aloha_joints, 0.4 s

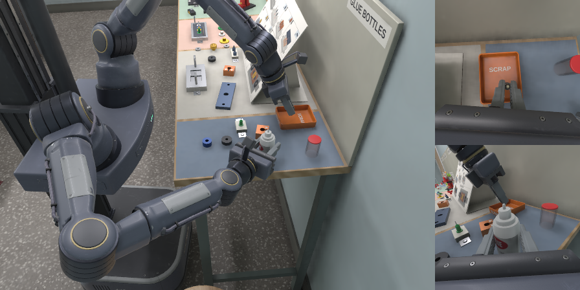R joints -119 -79 -116 102 3 17 73, 553 -100 42, 49 85 -17, 87 -50 0, 40. L joints -28 51 -12 83 -34 32 44, 622 40 55, 45 0 -89, 0 -100 0, 9. Torso joints 486. Base. Camera 486 -771 681, -8 72 -69, 100 8 -3
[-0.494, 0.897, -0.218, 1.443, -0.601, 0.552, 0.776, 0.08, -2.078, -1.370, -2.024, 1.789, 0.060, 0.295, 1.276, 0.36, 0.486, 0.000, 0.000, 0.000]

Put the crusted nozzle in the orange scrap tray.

[-0.493, 0.927, -0.229, 1.443, -0.605, 0.523, 0.789, 0.06, -2.079, -1.370, -2.024, 1.788, 0.060, 0.295, 1.277, 0.29, 0.486, 0.000, 0.000, 0.000]
